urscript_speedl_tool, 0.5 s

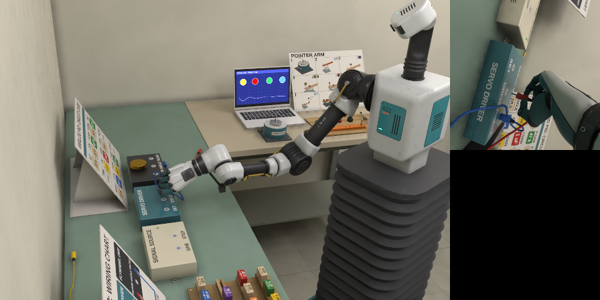R -185 883 1407, -79 50 37, -43 -2 -90, 2, tips 18 34 106, 19 57 108, 7 45 63, -10 43 56, -22 42 51. Base. Camera 977, 2 46 89, 100 -4 0

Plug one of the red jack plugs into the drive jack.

speedl(in_tool([0.014, -0.001, 0.005, 0.02, -0.05, -0.05]), a=5)
rq_move(255)
set_thumb([0.000, 0.000, 0.000])
set_index([0.000, 0.000, 0.000])
set_middle([0.000, 0.000, 0.000])
set_ring([0.000, 0.000, 0.000])
set_little([0.000, 0.000, 0.000])
set_base([0.000, 0.000, 0.000])
